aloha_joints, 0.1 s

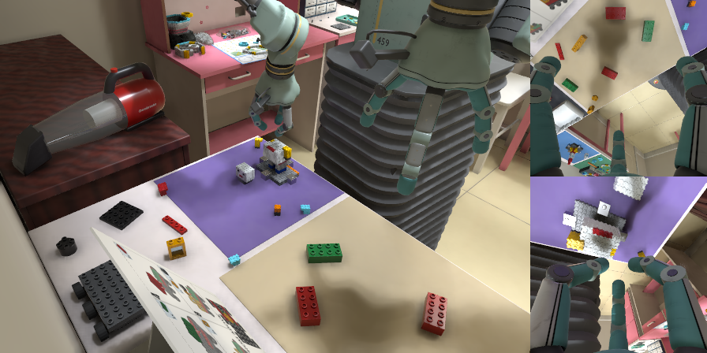R joints 106 18 -113 116 -107 95 -23, 380 -91 119, -9 -21 -97, -5 -98 21, 28, tips 0 -22 146, 19 11 147, -19 11 147. L joints 121 53 -100 96 -116 128 -92, 471 324 321, 0 0 -100, 0 -100 0, 142, tips 0 82 147, 71 -41 147, -71 -41 147. Torso joints 305. Base. Camera 860 542 577, -47 -64 -61, -82 57 2
[2.113, 0.922, -1.748, 1.679, -2.021, 2.238, -1.605, 1.00, 0.000, 0.082, 0.147, 0.071, -0.041, 0.147, -0.071, -0.041, 0.147, 1.845, 0.313, -1.964, 2.029, -1.859, 1.665, -0.399, 0.20, 0.000, -0.022, 0.146, 0.019, 0.011, 0.147, -0.019, 0.011, 0.147, 0.305, 0.000, 0.000, 0.000]

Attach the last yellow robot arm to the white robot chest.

[2.113, 0.921, -1.748, 1.679, -2.021, 2.238, -1.605, 1.00, 0.000, 0.082, 0.147, 0.071, -0.041, 0.147, -0.071, -0.041, 0.147, 1.801, 0.519, -1.954, 2.021, -1.750, 1.551, -0.922, 0.20, 0.000, -0.023, 0.147, 0.019, 0.011, 0.147, -0.019, 0.011, 0.147, 0.305, 0.000, 0.000, 0.000]
